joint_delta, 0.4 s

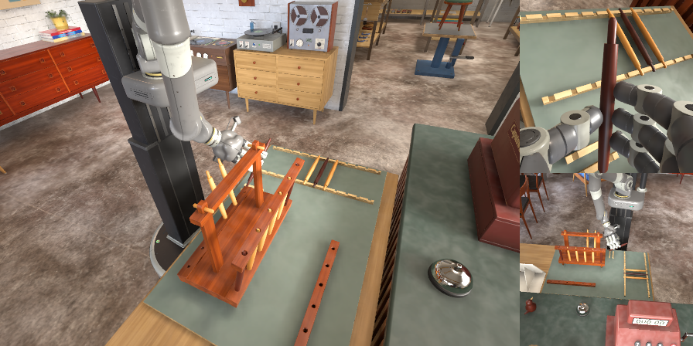R joints 32 53 1 144 -52 -58 59, 399 27 927, 44 57 -70, 90 -34 29, 8, tips 0 -16 175, 30 15 177, 0 15 177, -30 15 177. Torso joints 922. Base. Camera 856 -586 1500, -45 63 -64, 83 55 -5

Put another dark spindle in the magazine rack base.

R708572427431306316610492t500526486i500487495m500485494r500486495 B500500500
